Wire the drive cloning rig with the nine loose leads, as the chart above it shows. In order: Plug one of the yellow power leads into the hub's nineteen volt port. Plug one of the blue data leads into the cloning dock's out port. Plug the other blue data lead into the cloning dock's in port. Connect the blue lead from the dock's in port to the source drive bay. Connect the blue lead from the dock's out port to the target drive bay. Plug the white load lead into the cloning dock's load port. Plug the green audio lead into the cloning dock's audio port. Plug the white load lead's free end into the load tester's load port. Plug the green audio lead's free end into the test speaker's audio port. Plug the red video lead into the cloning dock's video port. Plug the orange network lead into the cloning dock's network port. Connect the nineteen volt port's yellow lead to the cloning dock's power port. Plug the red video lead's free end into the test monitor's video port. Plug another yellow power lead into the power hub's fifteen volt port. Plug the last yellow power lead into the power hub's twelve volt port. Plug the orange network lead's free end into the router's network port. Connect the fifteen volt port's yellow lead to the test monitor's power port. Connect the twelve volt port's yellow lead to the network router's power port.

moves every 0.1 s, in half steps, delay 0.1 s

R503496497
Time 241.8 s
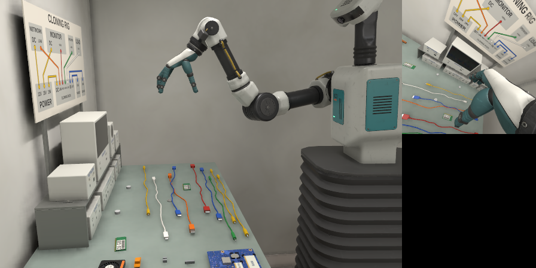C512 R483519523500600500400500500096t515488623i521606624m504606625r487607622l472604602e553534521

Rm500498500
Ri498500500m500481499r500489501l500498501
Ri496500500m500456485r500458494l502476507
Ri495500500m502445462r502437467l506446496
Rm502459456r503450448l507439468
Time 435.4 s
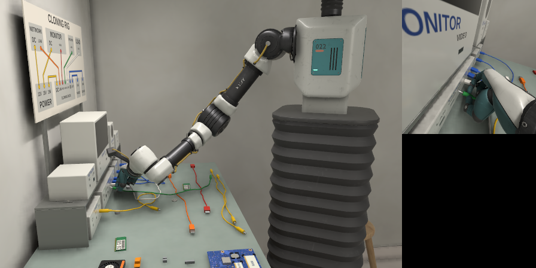C512 R424612528453588505483486597000t515534607i520553608m506545562r490543555l478542551e515549544

R499494502498500510500t502510496i501489493
R499494502499498513500t502511495i502488492
R499494502499498513500t503513494i503487491
R499494502497498512500t503514492i503486489
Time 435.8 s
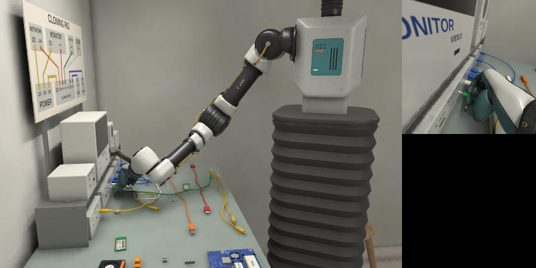C512 R424611528448585503483486597000t514534607i519553608m506545562r490543555l478542551e515549545

R497494501497500512500t504515492i504485488
R498496499499500508500
hold
R501496498
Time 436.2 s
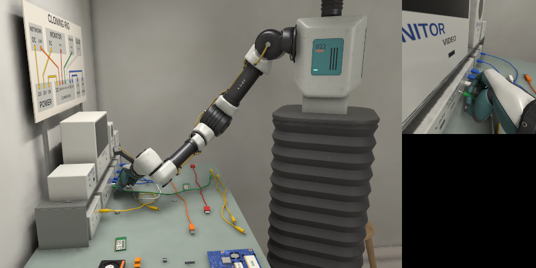C512 R423611529442582502484486598000t514534607i519553608m506545562r490543555l478542551e517550547

hold
hold
hold
hold
R503496499
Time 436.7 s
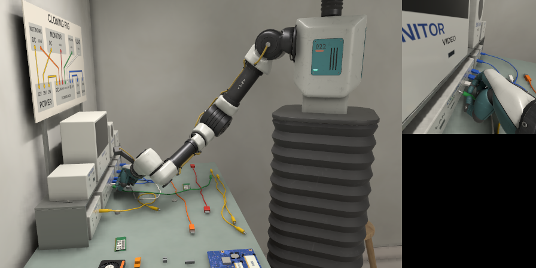C512 R423611529442582502484486598000t514534607i519553608m506545562r490543555l478542551e517550547

hold
R504496500
R506496501t503511495i503488491
R508496501t503507497i502492494
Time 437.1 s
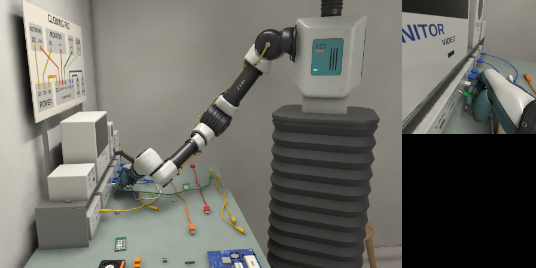C512 R423611528442582502483486598000t515534607i519553608m506545562r490543555l478542551e517550547

R509498499
hold
hold
hold
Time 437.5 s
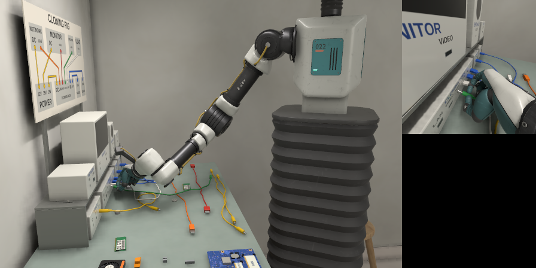C512 R424611529442582502484486598000t516534607i521553608m506545562r490543555l478542551e517550548

hold
R502496501
hold
hold
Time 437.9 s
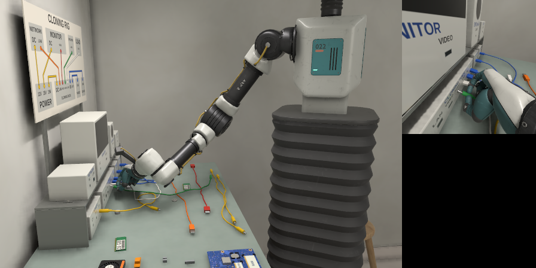C512 R424611529442582502484486598000t516534607i521553608m506545562r490543555l478542551e517550548

R503496499
hold
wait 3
R520488500
R538480499500496500500
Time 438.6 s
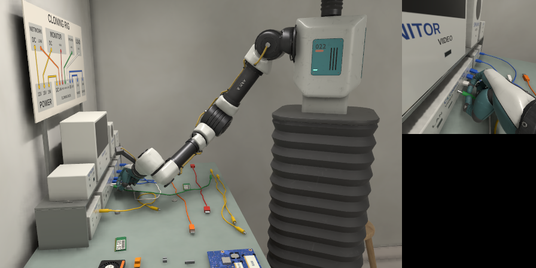C512 R424611529442582502484486598000t516534607i521553608m506545562r490543555l478542551e517550548

R561470494498490499500
R574470484498482499500t501508497
R585476465496470498500t501509497i500491494
R584486447495460496500t502510496i501490493
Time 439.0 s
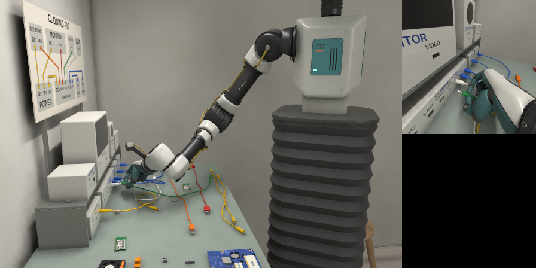C512 R434606527443582498478487597000t516534607i521553608m506545562r490543555l478542551e521549559

R580494436494454493500t502511495i501489492
R573500431496450494500t502512494i502487491
R569502432496448494500t502513493i503487490
R569504432496448494500
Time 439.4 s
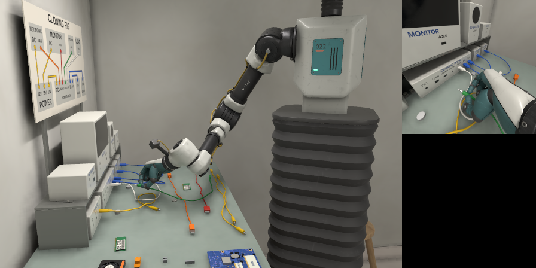C512 R450605516449583480450491586000t517534607i519553608m506545562r490543555l478542551e529549569

R570504432496450494500
R570504432496450494500
R569502430497448492500
R566504433497450492500
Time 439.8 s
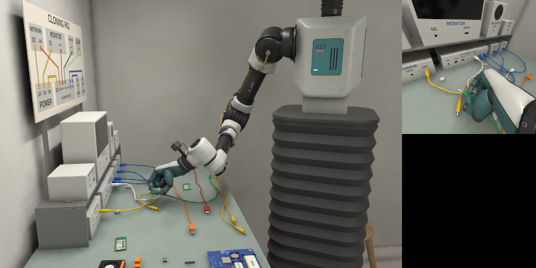C512 R464606502462585462424495565000t517534607i519553608m506545562r490543555l478542551e539551573

R558518440499456493500
R547534452498466495500
R530542470499478497500
R515536485499488497500
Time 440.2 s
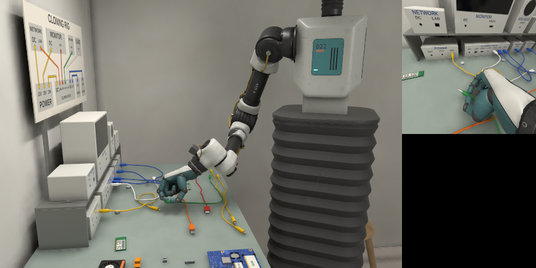C512 R476610491479585453409499540000t517534607i519553608m506545562r490543555l478542551e547554572

R504522495
Rt501509495i502490493
Rt500506497i501493495
hold
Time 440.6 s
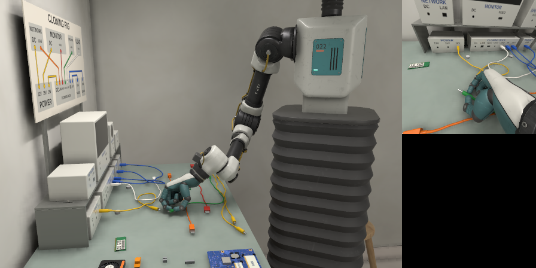C512 R478615489482585451406501535000t517534607i519553608m506545562r490543555l478542551e549555571

hold
hold
hold
R499500497
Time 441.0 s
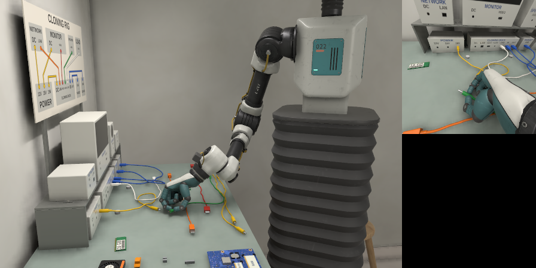C512 R478615489482585451407501535000t516534607i519553608m506545562r490543555l478542551e549555571

hold
hold
R502496496
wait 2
R501500498
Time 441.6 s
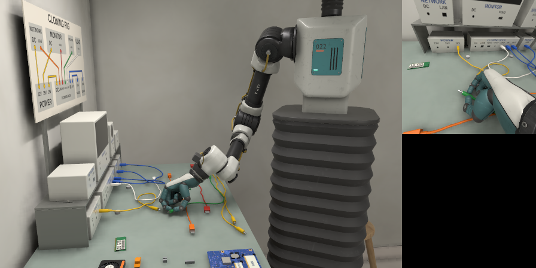C512 R478615489482585451407501536000t516534607i519553608m506545562r490543555l478542551e549555571

R501504498
R501506498
R501508498
R503508499
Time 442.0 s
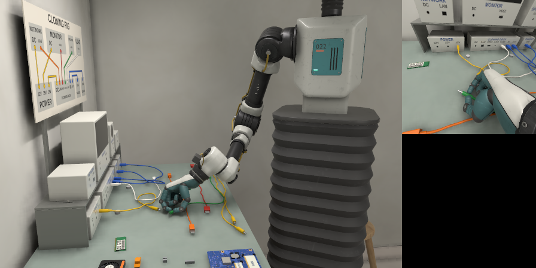C512 R478616489482585451407501536000t516534607i519553608m506545562r490543555l478542551e549555570

R503508499
R501496498t500507497i502492495
Rt500508497
Ri502491494
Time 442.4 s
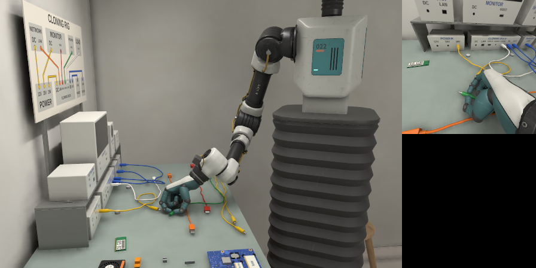C512 R478617489482585451407501536000t517534607i520553608m506545562r490543555l478542551e549556570

R501498498i500492495
Rt500508496
hold
R503498499t500506497i501494496
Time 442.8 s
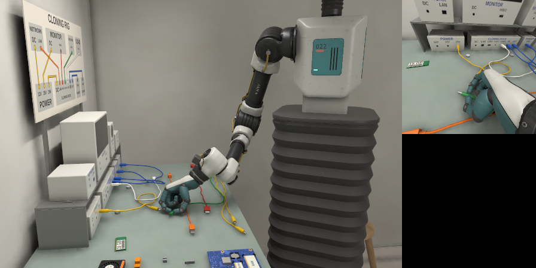C512 R478617489482585451407501536000t516534607i520553608m506545562r490543555l478542551e549555570

Rt500502499i500498499
Rt500499500i500501500
Rt500496500i499503500
Rt500494500i499505499
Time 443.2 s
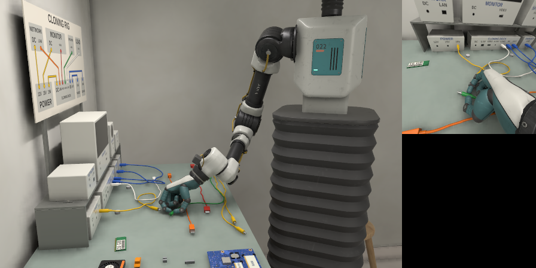C512 R478617489482585451407501536001t516533607i520554608m506545562r490543555l478542551e549555570

Rt500491501i498512500m500499505r500498504l500499504
Rt501497499i498510500m500498507r500499503l500499503
Rt501500499m500499508r500498507l501498506
Ri499501500m500500506r500499504l500500503
